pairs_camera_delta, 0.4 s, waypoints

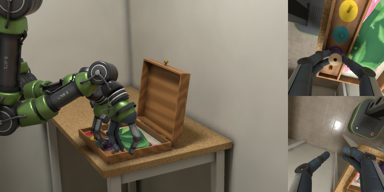R -58 158 1434, 4 96 28, -78 -15 61, 30, tips 0 -24 145, 12 23 146, -12 23 147. L -131 151 1691, 3 96 28, 80 -19 57, 25, tips 0 21 145, 12 -21 147, -12 -20 146. Base. Camera 674, -4 -96 -28

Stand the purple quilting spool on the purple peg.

R: thumb thumb_x=+0 thumb_y=+0 thumb_z=+0 index index_x=+0 index_y=+0 index_z=+0 middle middle_x=+0 middle_y=+0 middle_z=+0 | L: position x=+0 y=+0 z=+0 grip=+11 thumb thumb_x=+0 thumb_y=+7 thumb_z=+0 index index_x=+0 index_y=-5 index_z=+0 middle middle_x=+0 middle_y=-6 middle_z=+0 | base forward=+0 left=+0 turn_left=+0.0
